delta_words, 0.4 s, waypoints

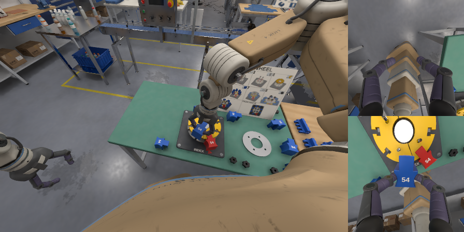R 117 455 251, 1 100 1, 79 0 -61, 32, tips 0 -25 145, 0 23 146. L -410 470 84, 0 100 0, 29 0 96, 47, tips 0 32 146, 0 -32 146. Base. Head -17 54. Camera 622, 0 81 58, 100 0 0

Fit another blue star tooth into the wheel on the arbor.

R left 11 down 30 near 5 ccw 2 tipleft 1 close 15t500525490i500464483 L right 0 tipaway 0 open 1t500499500i500501500 B500500501 E501500
